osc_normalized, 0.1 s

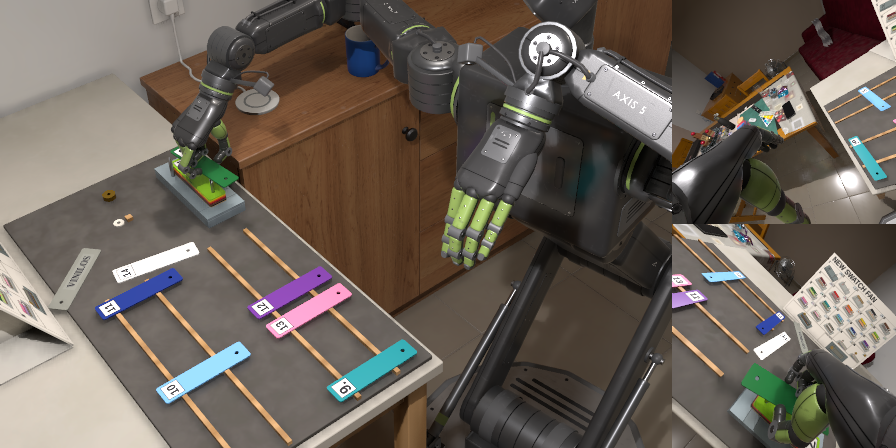R 302 -535 941, -1 0 -100, 100 -3 -1, 19, tips 17 23 107, 17 69 108, 6 45 63, -10 42 56, -22 42 50. L 364 92 1192, 0 0 -100, -100 0 0, 96, tips 15 12 123, 21 -106 124, 4 -106 125, -13 -107 122, -28 -104 102. Base. Camera 1088 570 1945, -53 -54 -65, -67 74 -6

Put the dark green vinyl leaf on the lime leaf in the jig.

[-0.023, -0.094, -0.017, -0.003, 0.005, -0.076, 0.92, 0.000, 0.000, 0.000, 0.000, 0.000, 0.000, 0.000, 0.000, 0.000, 0.000, 0.000, 0.000, 0.000, 0.000, 0.000, 0.000, 0.000, 0.000, 0.000, 0.000, 0.000, -1.00, 0.000, 0.000, 0.000, 0.000, 0.000, 0.000, 0.000, 0.000, 0.000, 0.000, 0.000, 0.000, 0.000, 0.000, 0.000, 0.000, 0.000, 0.000]
